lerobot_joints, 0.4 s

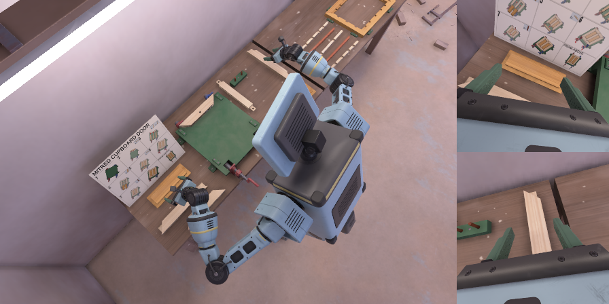R joints 53 64 -18 82 -122 50 9, 618 -589 921, 74 -9 -66, -11 -99 0, 74. L joints 56 69 -24 125 -137 76 50, 539 396 1004, 74 10 -67, 14 -99 1, 110. Torso joints 423. Base. Camera 89 502 2360, 24 -28 -93, -81 -58 -3
{"right_j1.pos": 52.8, "right_j2.pos": 63.6, "right_j3.pos": -18.5, "right_j4.pos": 81.6, "right_j5.pos": -121.8, "right_j6.pos": 49.5, "right_j7.pos": 8.9, "right_grip.pos": 67, "left_j1.pos": 55.8, "left_j2.pos": 68.5, "left_j3.pos": -23.9, "left_j4.pos": 125.0, "left_j5.pos": -137.2, "left_j6.pos": 75.5, "left_j7.pos": 50.4, "left_grip.pos": 100, "t1.pos": 422.6, "forward.pos": 0.0, "left.pos": 0.0, "turn_left.pos": 0.0}

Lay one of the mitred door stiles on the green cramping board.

{"right_j1.pos": 50.8, "right_j2.pos": 62.1, "right_j3.pos": -19.0, "right_j4.pos": 79.3, "right_j5.pos": -122.4, "right_j6.pos": 45.9, "right_j7.pos": 7.5, "right_grip.pos": 67, "left_j1.pos": 55.8, "left_j2.pos": 68.5, "left_j3.pos": -23.9, "left_j4.pos": 125.0, "left_j5.pos": -137.2, "left_j6.pos": 75.6, "left_j7.pos": 50.4, "left_grip.pos": 100, "t1.pos": 422.6, "forward.pos": 0.0, "left.pos": -0.1, "turn_left.pos": 0.0}
